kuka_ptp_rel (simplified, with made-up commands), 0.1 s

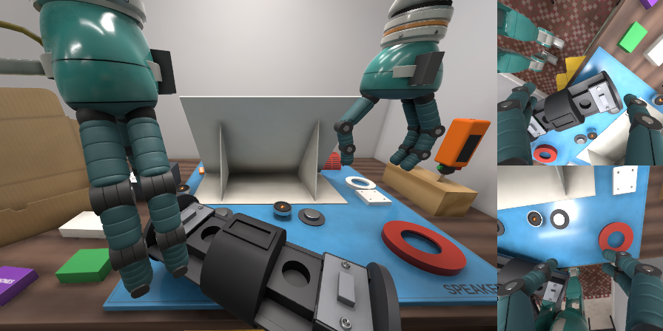R joints 84 75 -70 113 -83 87 -20, 415 -254 986, -1 0 -100, -23 -97 0, 66, tips 0 -42 145, 12 41 147, -12 41 147. L joints 85 44 -64 118 90 -96 -66, 353 60 976, 0 0 -100, 92 39 0, 126, tips 0 75 145, 12 -73 146, -12 -74 146. Torso joints 485. Base. Head -9 23. Camera 200 -15 1077, 91 -15 -39, -16 -99 0

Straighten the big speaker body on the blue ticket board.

R: GRIP(66.0)
L: PTP_REL {A1 0.77, A2 -2.72, A3 -0.76, A4 -1.96, A5 -0.85, A6 0.11, A7 -7.44}
